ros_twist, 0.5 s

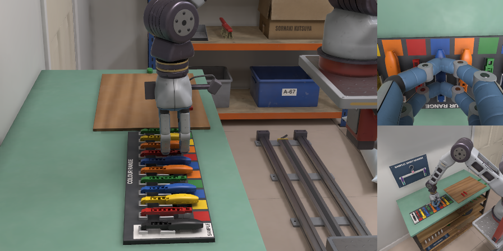R 731 320 49, -4 0 -100, 0 100 0, 0, tips 18 -3 144, 18 6 145, -18 4 145, -18 -4 145. Base. Camera 798 1325 511, -8 -92 -38, -100 8 2

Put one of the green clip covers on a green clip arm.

twist: {linear: {x: 0.006, y: -0.103, z: 0.030}, angular: {x: 0.00, y: 0.03, z: -0.36}}
gripper: {position: 0.025}
thumb: {thumb_x: 0.000, thumb_y: -0.110, thumb_z: 0.066}
index: {index_x: 0.000, index_y: 0.133, index_z: 0.105}
middle: {middle_x: 0.000, middle_y: 0.134, middle_z: 0.103}
ring: {ring_x: 0.000, ring_y: -0.132, ring_z: 0.103}
cmd_vel: {linear: {x: 0.000, y: 0.000}, angular: {z: 0.000}}
